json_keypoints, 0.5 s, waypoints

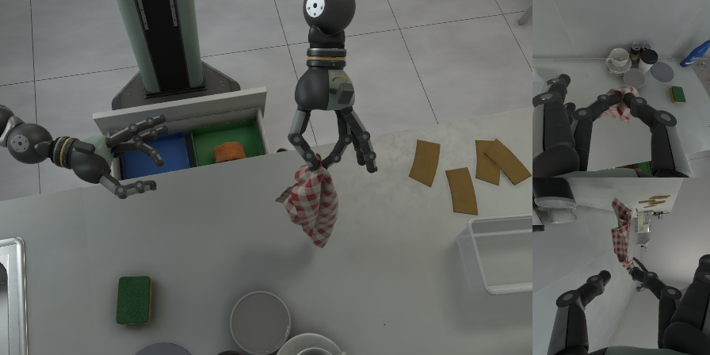R 590 -45 1005, 41 91 -3, -91 41 -1, 30, tips 0 -25 145, 23 103 129, 0 23 146, -23 102 129. L 679 239 1144, 78 -14 -60, -15 -99 4, 0, tips 0 12 144, 23 -78 145, 0 -6 145, -23 -78 145. Base. Camera 927 49 1786, -34 14 -93, 21 98 7
{"right": {"points": [541.4, -154.1, 1008.7, 613.0, -54.8, 1004.7, 567.6, -34.5, 1004.5], "thumb": [0.0, -24.8, 145.1], "index": [23.0, 102.7, 129.0], "middle": [0.0, 22.7, 146.5], "ring": [-23.0, 102.3, 128.9]}, "left": {"points": [584.8, 256.5, 1216.1, 677.5, 229.4, 1144.1, 680.4, 249.2, 1143.2], "thumb": [0.0, 11.7, 144.4], "index": [23.0, -78.1, 145.0], "middle": [0.0, -6.1, 144.8], "ring": [-23.0, -78.3, 144.6]}, "base": [0.0, 0.0, 0.000]}

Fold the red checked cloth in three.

{"right": {"points": [542.3, -155.2, 1009.7, 613.1, -55.3, 1005.2, 567.8, -35.4, 1004.9], "thumb": [0.0, -24.6, 145.2], "index": [23.0, 103.3, 128.3], "middle": [0.0, 23.5, 146.0], "ring": [-23.0, 102.4, 128.8]}, "left": {"points": [539.1, 214.7, 1305.2, 631.5, 167.8, 1243.8, 638.5, 186.5, 1243.4], "thumb": [0.0, 7.6, 143.1], "index": [23.0, -80.0, 144.1], "middle": [0.0, -1.6, 143.3], "ring": [-23.0, -80.1, 144.1]}, "base": [-0.1, 0.3, 0.000]}
